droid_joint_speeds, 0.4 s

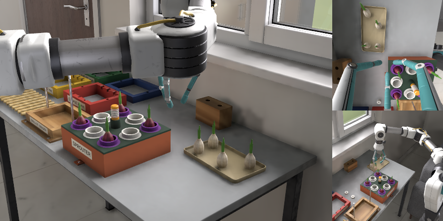R joints 100 37 -84 82 -89 98 75, 611 -133 165, 0 0 -100, -87 48 0, 39, tips 0 -26 199, 23 13 200, -23 13 200. Torso joints 252. Base. Camera -128 -1004 605, 59 72 -38, 78 -63 0

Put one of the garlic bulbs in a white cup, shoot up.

[-0.12, 0.02, -0.04, -0.33, -0.10, -0.14, -0.35, 0.78, 0.000, 0.000, 0.000, 0.000, 0.000, 0.000, 0.000, 0.000, 0.000, 0.000, 0.000, 0.000, 0.000]
